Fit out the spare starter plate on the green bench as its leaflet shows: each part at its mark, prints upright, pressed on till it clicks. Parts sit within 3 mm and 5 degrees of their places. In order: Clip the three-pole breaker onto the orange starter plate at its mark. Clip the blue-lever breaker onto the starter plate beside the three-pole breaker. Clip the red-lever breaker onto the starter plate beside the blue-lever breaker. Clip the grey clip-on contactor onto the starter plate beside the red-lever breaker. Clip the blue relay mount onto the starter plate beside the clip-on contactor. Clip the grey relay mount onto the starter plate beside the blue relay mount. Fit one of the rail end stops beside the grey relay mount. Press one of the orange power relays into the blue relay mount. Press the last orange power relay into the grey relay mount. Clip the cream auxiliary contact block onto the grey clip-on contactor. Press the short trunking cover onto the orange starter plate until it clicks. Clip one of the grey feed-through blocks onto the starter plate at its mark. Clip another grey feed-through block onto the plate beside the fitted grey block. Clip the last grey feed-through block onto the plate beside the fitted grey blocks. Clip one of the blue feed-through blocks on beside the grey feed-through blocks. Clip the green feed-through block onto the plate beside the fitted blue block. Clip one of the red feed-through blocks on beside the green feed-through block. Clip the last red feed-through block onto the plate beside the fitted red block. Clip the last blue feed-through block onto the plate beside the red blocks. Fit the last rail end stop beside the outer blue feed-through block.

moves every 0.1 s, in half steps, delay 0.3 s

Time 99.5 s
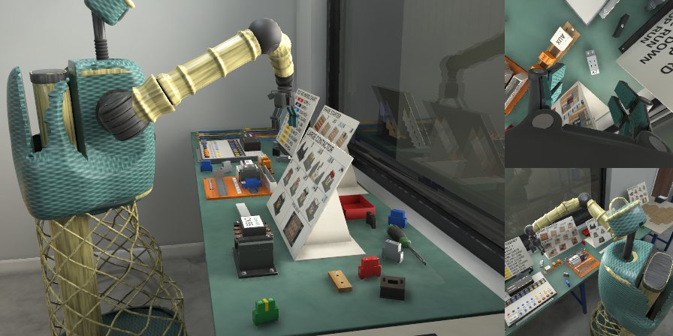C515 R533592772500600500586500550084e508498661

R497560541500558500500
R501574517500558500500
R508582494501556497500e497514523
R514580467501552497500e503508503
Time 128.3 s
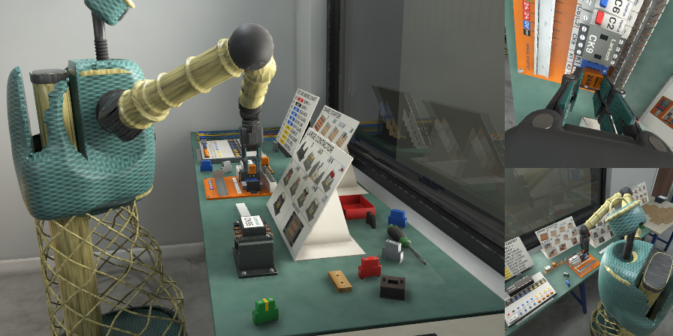C515 R497613672500600500599500514028e499505563

R498498501
hold
hold
hold
hold
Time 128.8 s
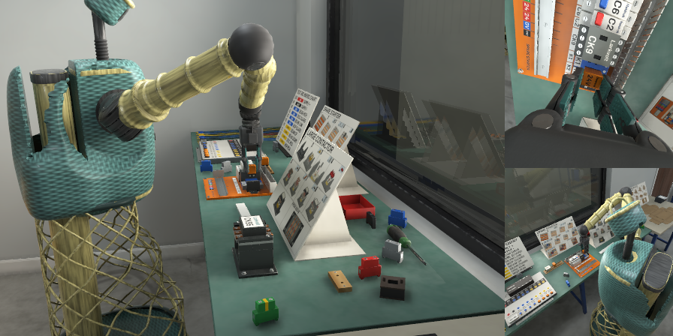C515 R497613672500600500599500514028e499505563

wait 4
R499504507
R497508512
R497510512
R497512508
R499514503
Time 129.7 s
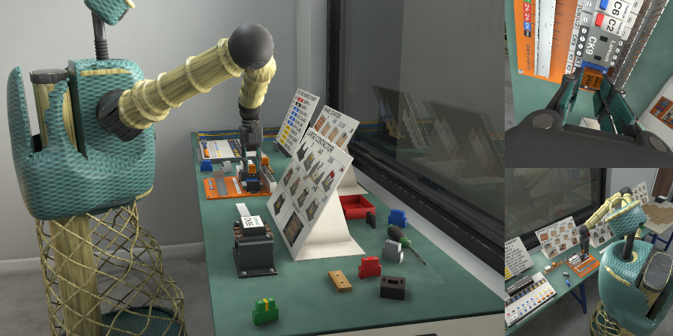C515 R497614673500600500599500514028e500505565

R499512503
R499510503
R499508503
R500506500
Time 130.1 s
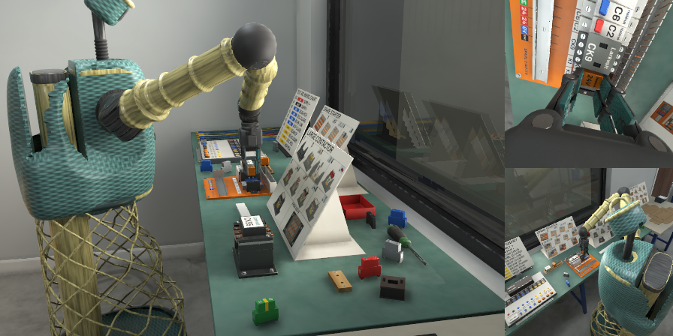C515 R497616674500600500599500514028e502505567

R500506500
hold
hold
R498510501
